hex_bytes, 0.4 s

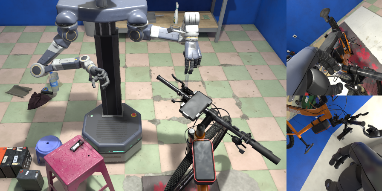R -230 952 1142, -4 -1 -100, 100 0 -4, 31, tips 15 23 124, 24 70 126, 7 70 125, -10 40 66, -21 39 59. L 228 771 1065, 0 100 -1, -5 1 100, 25, tips 14 -26 124, 24 -66 125, 6 -66 124, -10 -40 66, -21 -39 60. Camera 1933, 1 66 75, 100 -2 0

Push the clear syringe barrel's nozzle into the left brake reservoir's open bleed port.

8027FA802800800800AB780080080080080080080080080080080080080080080081080086A800800800B6E8008008008008008007FC7F1808800800800800800800
